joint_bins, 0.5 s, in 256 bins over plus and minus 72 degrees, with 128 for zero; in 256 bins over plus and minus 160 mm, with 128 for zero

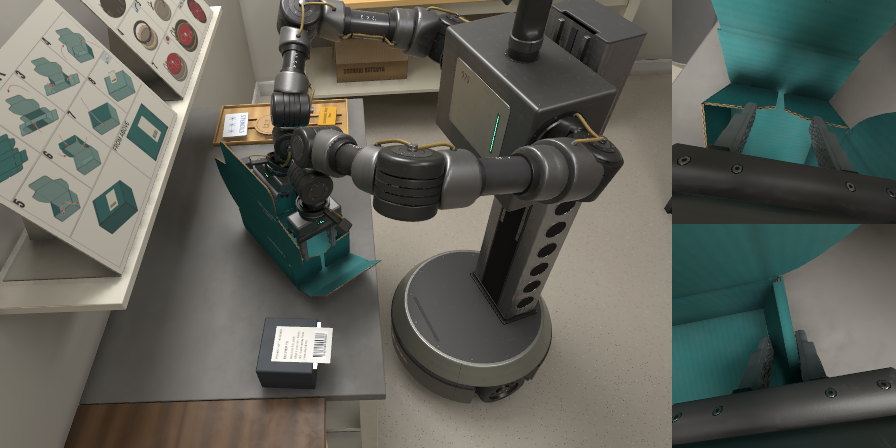R joints 108 17 -126 99 -49 -15 -29, 627 -143 43, 47 5 -88, 31 -94 11, 28. L joints 108 7 -112 90 -70 18 99, 537 72 87, 1 -1 -100, 96 28 1, 62. Torso joints 638. Base. Camera 677 764 943, -17 -65 -74, -95 32 -6

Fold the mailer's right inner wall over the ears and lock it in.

126 130 131 127 126 127 125 30 128 128 128 128 128 128 128 148 127 128 128 128
